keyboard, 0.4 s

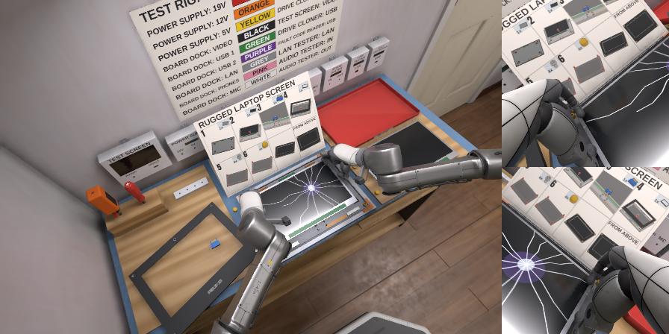R 196 894 529, -16 99 5, -63 -14 76, 30, tips 14 18 122, 17 81 123, 6 47 80, -11 43 71. L -68 893 389, 4 99 16, 27 14 -95, 30, tips 14 -18 123, 17 -81 124, 7 -47 80, -11 -43 71. Base. Camera 1726, -9 85 53, 99 10 0

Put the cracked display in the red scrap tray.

R> r32 s1 x11 thumb 0 6 -1 index 1 -9 -2 middle 0 0 -3 ring 0 0 -3 L> r32 x15 thumb 1 -1 0
